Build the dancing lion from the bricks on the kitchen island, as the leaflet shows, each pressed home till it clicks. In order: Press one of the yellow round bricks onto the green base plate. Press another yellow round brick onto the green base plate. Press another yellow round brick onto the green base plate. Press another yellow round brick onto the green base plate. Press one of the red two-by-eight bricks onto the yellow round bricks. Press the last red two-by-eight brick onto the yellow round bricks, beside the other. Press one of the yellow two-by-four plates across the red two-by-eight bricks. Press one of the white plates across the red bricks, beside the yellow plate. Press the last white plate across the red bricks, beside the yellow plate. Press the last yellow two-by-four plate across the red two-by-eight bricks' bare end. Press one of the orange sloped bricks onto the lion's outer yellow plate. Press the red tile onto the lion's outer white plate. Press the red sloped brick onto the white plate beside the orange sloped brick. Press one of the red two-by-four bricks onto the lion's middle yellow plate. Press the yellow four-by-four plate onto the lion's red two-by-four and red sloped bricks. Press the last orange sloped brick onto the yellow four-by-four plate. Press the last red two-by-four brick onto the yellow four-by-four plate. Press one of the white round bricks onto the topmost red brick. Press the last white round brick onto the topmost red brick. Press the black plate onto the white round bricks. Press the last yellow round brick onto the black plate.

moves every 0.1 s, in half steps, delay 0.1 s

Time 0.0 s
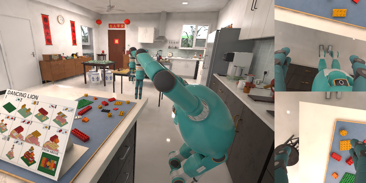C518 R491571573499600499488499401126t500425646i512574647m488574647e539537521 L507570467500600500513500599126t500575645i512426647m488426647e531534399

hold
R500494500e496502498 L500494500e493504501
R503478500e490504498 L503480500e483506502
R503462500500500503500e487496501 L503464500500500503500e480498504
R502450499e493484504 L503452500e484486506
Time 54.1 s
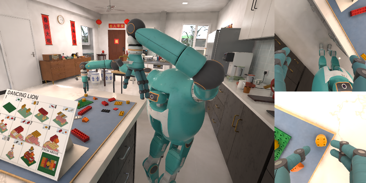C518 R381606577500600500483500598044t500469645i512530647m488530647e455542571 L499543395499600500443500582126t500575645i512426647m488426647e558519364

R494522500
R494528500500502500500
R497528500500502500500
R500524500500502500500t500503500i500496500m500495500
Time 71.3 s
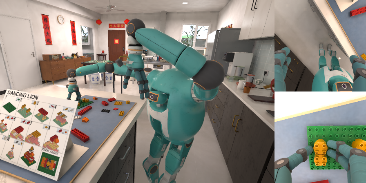C518 R377612522498600500546501589034t500473645i512524646m488524646e446544551 L499543395499600500443500582126t500575645i512426647m488426647e558519364

R513468473500514500500t500483501i500517501m500518501
R522476455500520500500t500476500i500524500m500524500
R530488443500528500500t500474500i500527500m500527500
R535496433500532500500t500472500i500526500m500528499
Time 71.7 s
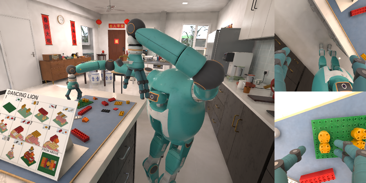C518 R379605516498600500554501584070t500455646i512542647m488542647e446540550 L499543395499600500443500582126t500575645i512426647m488426647e558519364

R536500426500536500500t500473497i500524498m500527497
R537504423500538500500t500485498i500518497
R538504425500538500500t500492498i500512497
R538502425500538500500t500496499
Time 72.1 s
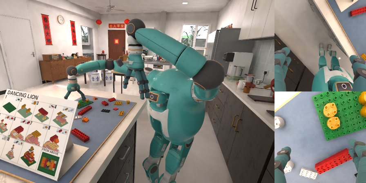C518 R387604501499600501574501567126t500424644i512572646m488574645e446538547 L499543395499600500443500582126t500575645i512426647m488426647e558519364

R538502425500538500500
R537504423500538500500t500499500m500501500
R537504423498538501500t500501500e495492457
R538504425498536501500e496490456
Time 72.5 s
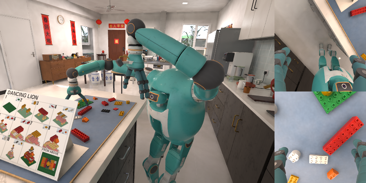C518 R395605484499600501590500543126t500420643i512578644m488577644e444537539 L499543395499600500443500582126t500575645i512426647m488426647e558519364

R538502425497536500500
R538500425499538498500
R537502423500538500500
R537504423498536501500
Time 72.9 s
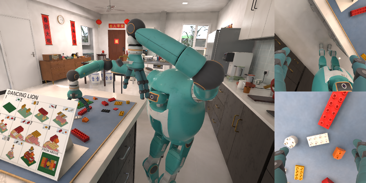C518 R404605467500600500599500517126t500421643i512578644m488578645e443536529 L499543395499600500443500582126t500575645i512426647m488426647e558519364

R538502425498536501500
R538502425498538501500
R537502423500538500500
R537504423500538500500
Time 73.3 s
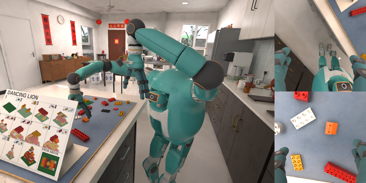C518 R412606450500600500599501488126t500421643i512578644m488578645e444536516 L499543395499600500443500582126t500575645i512426647m488426647e558519364

R538502425498538501500
R538502425498536501500
R536502426498536501500
R533502434498532501500
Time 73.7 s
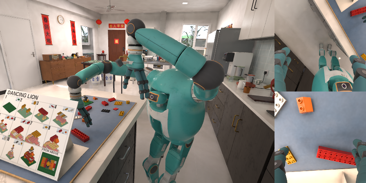C518 R420606433500600500592500461126t500421643i512578644m488578645e447537502 L499543395499600500443500582126t500575645i512426647m488426647e558519364

R527502445498526501500
R520502462500520500500
R513502475500512500500
R505500488
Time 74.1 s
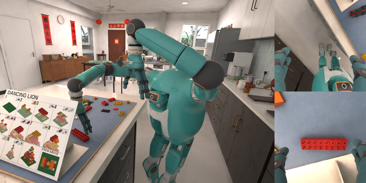C518 R426607421500600501582500443126t500421643i512578644m488578645e452539490 L499543395499600500443500582126t500575645i512426647m488426647e558519364

R502500496499502498500
hold
R500500500500500500500
R498502501
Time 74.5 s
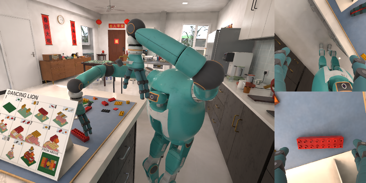C518 R427607420501600500581500441126t500421643i512578644m488578645e452539489 L499543395499600500443500582126t500575645i512426647m488426647e558519364

R500506500
R500514500500502500500
R499524498
R499530498
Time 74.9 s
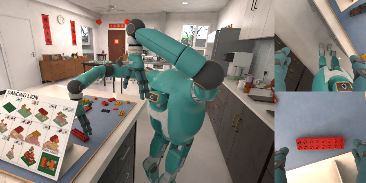C518 R426609420500600500580500440126t500421643i512578644m488578645e452540489 L499543395499600500443500582126t500575645i512426647m488426647e558519364

R500530500e500508497
R498526501t500505502i500496502m500495502e502506499
R500516500t500506502i500495502m500494502
R500510500500502500500
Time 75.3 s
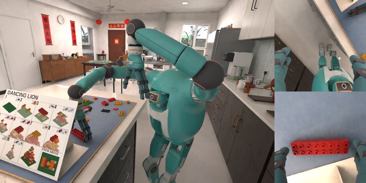C518 R426615420500600500580500440126t500423644i512577645m488576645e452542488 L499543395499600500443500582126t500575645i512426647m488426647e558519364

Ri500496501m500495501
Ri500494500m500494500
Rt500505500i500494500
Rt500501500i500495500m500501500
Rt500506503i500496502m500495502
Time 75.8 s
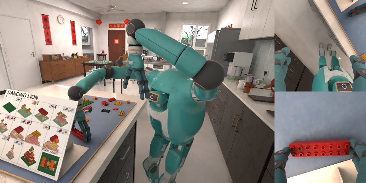C518 R426616420500600500580500439126t500427645i512569646m488569646e453543488 L499543395499600500443500582126t500575645i512426647m488426647e558519364

Rt500519505i500485504m500483504
Rt500533506i500474505m500473504
Rt500538505i500471504m500471504
Rt500538504i500471503
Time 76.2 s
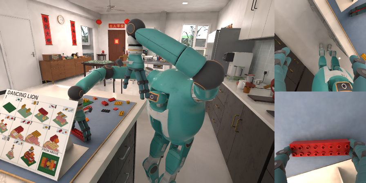C518 R426615420500600500580500439122t500429646i512567647m488568647e453543488 L499543395499600500443500582126t500575645i512426647m488426647e558519364

R500496500
R498488501
R497480505498496501500t500537504
R495476515500492500500
R489474530500488500500
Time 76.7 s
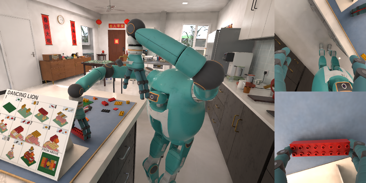C518 R426612420500600500581500441121t500429646i512568647m488568647e452541489 L499543395499600500443500582126t500575645i512426647m488426647e558519364

R485476544500482500500
R480484562502474499500
R476490573500468497500
R473494579500464497500
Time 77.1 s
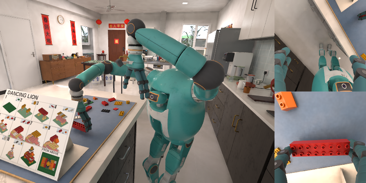C518 R422608432500600500589500455121t500429646i512568647m488568647e449537498 L499543395499600500443500582126t500575645i512426647m488426647e558519364

R472496580502464499500
R472498580502464499500
R473498582502464499500
R474496580500464500500
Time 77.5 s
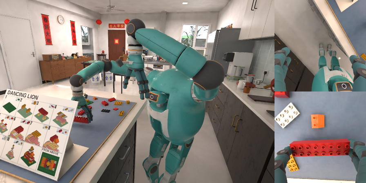C518 R416607449500600500598500481121t500429646i512568647m488568647e444536515 L499543395499600500443500582126t500575645i512426647m488426647e558519364

R473496579500464500500
R472496580502464499500
R473496582502464499500
R474496580502466499500
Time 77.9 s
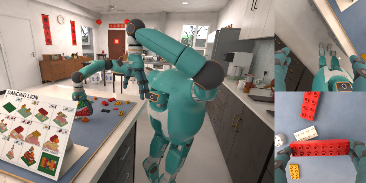C518 R411606467500600500600500508121t500429646i512568647m488568647e444535531 L499543395499600500443500582126t500575645i512426647m488426647e558519364

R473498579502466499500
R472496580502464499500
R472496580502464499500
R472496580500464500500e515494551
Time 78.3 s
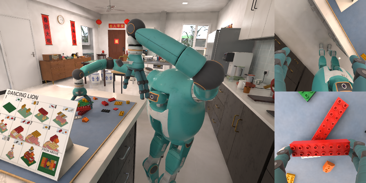C518 R405605485500600500594500534121t500429646i512568647m488568647e446535544 L499543395499600500443500582126t500575645i512426647m488426647e558519364

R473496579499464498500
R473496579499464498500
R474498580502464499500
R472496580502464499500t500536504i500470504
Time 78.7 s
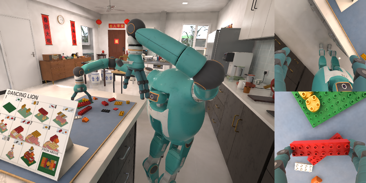C518 R399605502500600500581500558110t500436648i512563648m488563648e449535555 L499543395499600500443500582126t500575645i512426647m488426647e558519364

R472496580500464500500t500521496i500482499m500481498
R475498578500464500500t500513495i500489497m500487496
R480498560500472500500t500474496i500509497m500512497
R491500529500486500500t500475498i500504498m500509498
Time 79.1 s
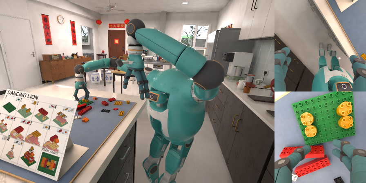C518 R393604520500600500563500578045t500471647i512534648m488533648e452536563 L499543395499600500443500582126t500575645i512426647m488426647e558519364

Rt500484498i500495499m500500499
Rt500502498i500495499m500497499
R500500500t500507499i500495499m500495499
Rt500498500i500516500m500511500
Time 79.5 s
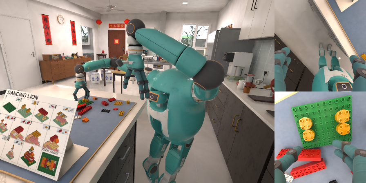C518 R393604521500600500560500580069t500451645i512535647m488539647e453536564 L499543395499600500443500582126t500575645i512426647m488426647e558519364

R500498500t500488500i500524500m500520500
R500494500t500479500i500530500m500524500
R500490500t500478500i500529498m500528498
R500486500t500481499i500523497m500523497
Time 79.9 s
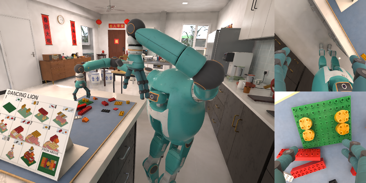C518 R393603522500600500560500580105t500438646i512560647m488559647e453536564 L499543395499600500443500582126t500575645i512426647m488426647e558519364

R500484500t500489498
R500484500t500492497m500506498
R500486500t500495498
R499488498t500497499
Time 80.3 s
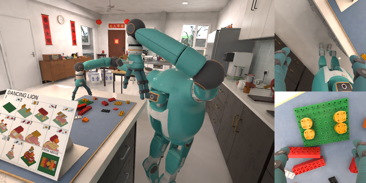C518 R393600522500600500560500580126t500422644i512578645m488578644e453535565 L499543395499600500443500582126t500575645i512426647m488426647e558519364

R500492500
R500496500t500501500
hold
hold
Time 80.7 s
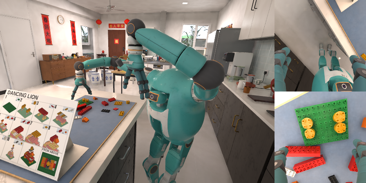C518 R393598522500600500560500580126t500421643i512578645m488578644e453534565 L499543395499600500443500582126t500575645i512426647m488426647e558519364

hold
R499502493499500496500t500499499i500501499m500501499
R498504486495502491500
R498510473488504486500
R496514461484504482500t500499500
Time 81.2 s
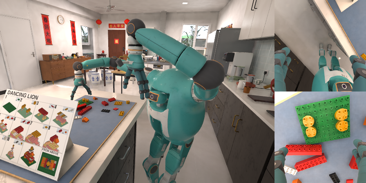C518 R392599519504600497561500579126t500420642i512579644m488579643e452535563 L499543395499600500443500582126t500575645i512426647m488426647e558519364

R493518453482504476500
R492518448479506473500
R494518450481506475500
R496516459484504479500
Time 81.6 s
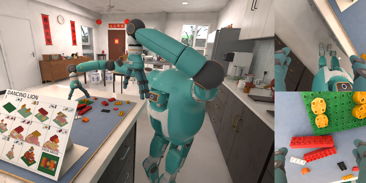C518 R391602509522596482564500577126t500419642i512579644m488579643e447540552 L499543395499600500443500582126t500575645i512426647m488426647e558519364

R498510470487502485500
R499506480492502491500
R499502490496502495500
hold
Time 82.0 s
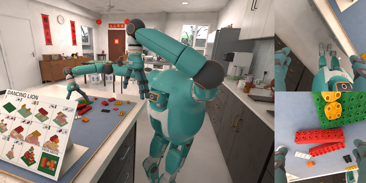C518 R391604502531591474565500576126t500419643i512579644m488579643e443546543 L499543395499600500443500582126t500575645i512426647m488426647e558519364

hold
R498510501
R498520501
R498530501
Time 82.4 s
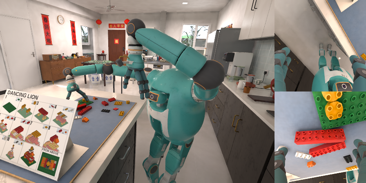C518 R391606502531591473566500575126t500419643i512579644m488579643e443547542 L499543395499600500443500582126t500575645i512426647m488426647e558519364

R498534501
R498534501
R498530501t500506503i500495503m500498502
R500520500t500507503m500497502
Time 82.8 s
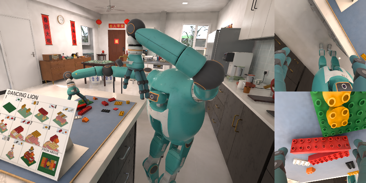C518 R390613503531591473566500575126t500419643i512579644m488579643e443551541 L499543395499600500443500582126t500575645i512426647m488426647e558519364

R500510500i500494502m500496502
R500504500i500494501m500494502
Ri500495500
Rt500501500i500495500
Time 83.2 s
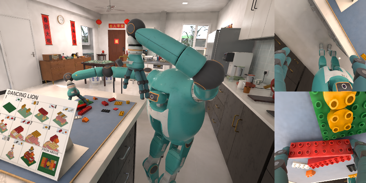C518 R390615503531591473566500575126t500426646i512572647m488574646e443552541 L499543395499600500443500582126t500575645i512426647m488426647e558519364

Rt500502500i500499500m500493501
Rt500500501
Rm500497500
Rt500508503i500493502m500497502
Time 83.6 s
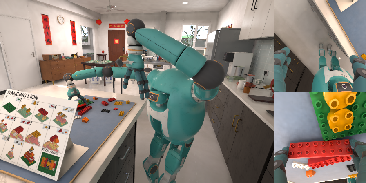C518 R390615503531591473566500575126t500425645i512571646m488570646e443552541 L499543395499600500443500582126t500575645i512426647m488426647e558519364

Rt500516504i500488503m500493503
Rt500521505i500485503m500488504
Rt500517504i500485503m500486504
Ri500484504m500485504
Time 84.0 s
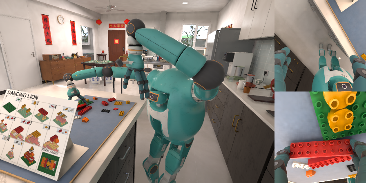C518 R390615503531591473566500575124t500429646i512570646m488571647e443552541 L499543395499600500443500582126t500575645i512426647m488426647e558519364

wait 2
R500496500
R500490500
R500480500
R502472499501500502500
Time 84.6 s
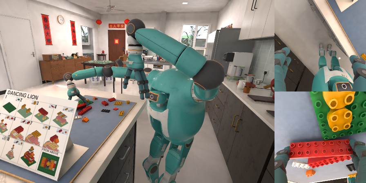C518 R390614503531591473566500575124t500429646i512569647m488570647e443551541 L499543395499600500443500582126t500575645i512426647m488426647e558519364

R509468498502496506500
R519468497508494512500
R531474497511490519500
R542482493514488525500
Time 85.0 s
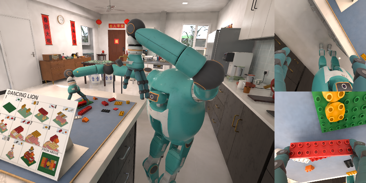C518 R392608502527593477564501577124t500429646i512569647m488570647e444546546 L499543395499600500443500582126t500575645i512426647m488426647e558519364

R549488492515486529500
R550490491516484531500e525458544
R549492489515484529500
R550494491515484529500
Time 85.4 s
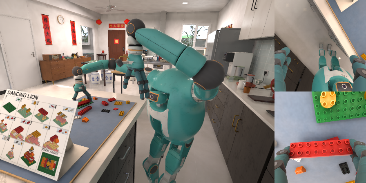C518 R402605501508599490555504583124t500429646i512569647m488570647e450537558 L499543395499600500443500582126t500575645i512426647m488426647e558519364

R550500491516484531500
R550502491516484531500
R550504491516486528500
R550506491516486528500
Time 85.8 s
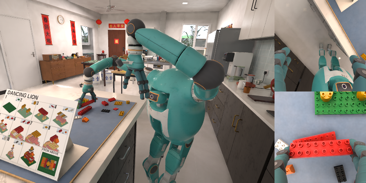C518 R412604499485599502544505590124t500429646i512569647m488570647e453533563 L499543395499600500443500582126t500575645i512426647m488426647e558519364

R549510492516486528500
R543512492515486527500
R533518492513490521500
R523528496509494513500
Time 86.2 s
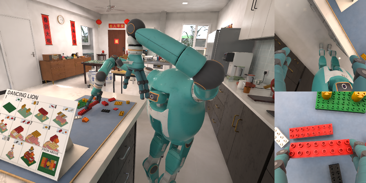C518 R422606498464593511534502594124t500429646i512569647m488570647e453532562 L499543395499600500443500582126t500575645i512426647m488426647e558519364

R511534498502496506500
R503534500
R500528500500500500500
R500522500
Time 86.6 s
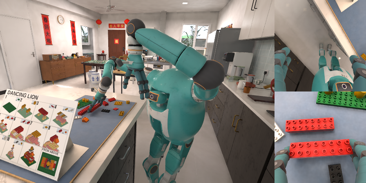C518 R425613497458590513531500595124t500429646i512569647m488570647e451535559 L499543395499600500443500582126t500575645i512426647m488426647e558519364

R500512500
R500506500
hold
hold
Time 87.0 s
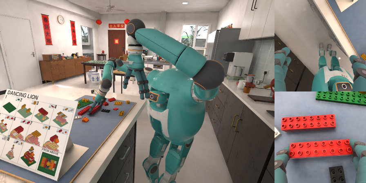C518 R425616497458590514531500595124t500429646i512569647m488570647e450536558 L499543395499600500443500582126t500575645i512426647m488426647e558519364

hold
Rt500508502i500492502m500493502
Rt500501500i500500501m500500501
Rt500499500i500502500m500502500
Rt500498500i500503500m500503500
Rt500496500i500503500m500503500
Rt500494498i500506498m500505498
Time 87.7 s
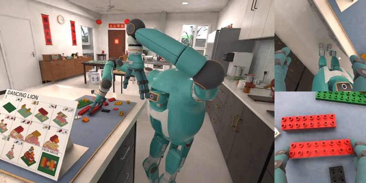C518 R425616497458590514531500595126t500426645i512572647m488574647e450536558 L499543395499600500443500582126t500575645i512426647m488426647e558519364

hold
Ri500504498m500503498
Rt500499499
hold
hold
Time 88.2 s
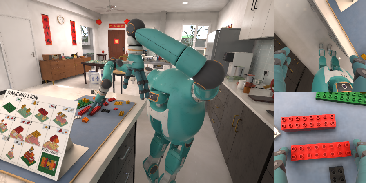C518 R425616497458590514531500595126t500421643i512578645m488578644e450536558 L499543395499600500443500582126t500575645i512426647m488426647e558519364

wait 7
R500498500
R500492500
R500484500
R500476500499500496500
R498474501497500487500
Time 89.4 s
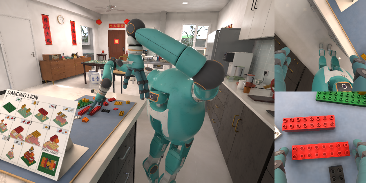C518 R425614497458590514531500595126t500421643i512578644m488579644e450536559 L499543395499600500443500582126t500575645i512426647m488426647e558519364

R498476501494500478500
R497482503491500471500
R497486503490500467500
R498490501490500464500
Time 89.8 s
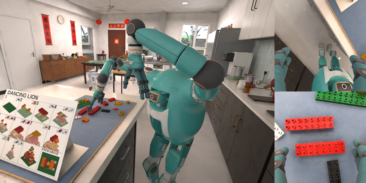C518 R425609497471595509531500595126t500421643i512578644m488579644e453533563 L499543395499600500443500582126t500575645i512426647m488426647e558519364

R498492501491500465500
R497492500492500472500e503494503
R497494500493500482500
R500496500496500490500
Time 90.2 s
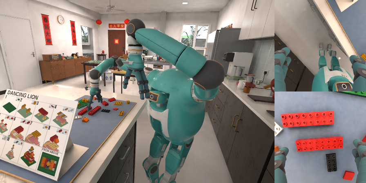C518 R425607497495600502531500595126t500421643i512578644m488579644e454533564 L499543395499600500443500582126t500575645i512426647m488426647e558519364

hold
R500500500
R500500500500500500500
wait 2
Rm500499500
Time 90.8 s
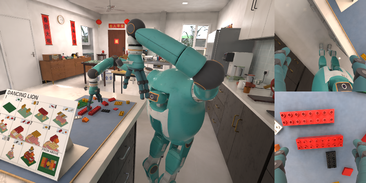C518 R425607497500600500531500595126t500421643i512578644m488578644e454533564 L499543395499600500443500582126t500575645i512426647m488426647e558519364

hold
R502500499
R502500499500498500500
R502500499
R502500499
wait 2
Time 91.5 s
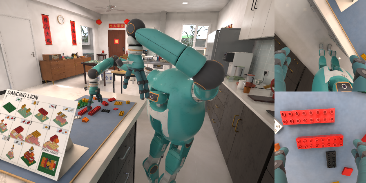C518 R425607497500600500530500595126t500421643i512578644m488577644e454533564 L499543395499600500443500582126t500575645i512426647m488426647e558519364

R500506500
R500514500500498500500
R497524500
R497530500
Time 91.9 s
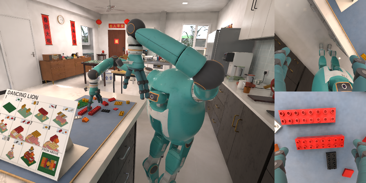C518 R425609497500600500529500596126t500421643i512578644m488577644e453533564 L499543395499600500443500582126t500575645i512426647m488426647e558519364

R499530498
R500524500t500506502i500495502m500497501
R500516500i500494502m500497502
R500510500
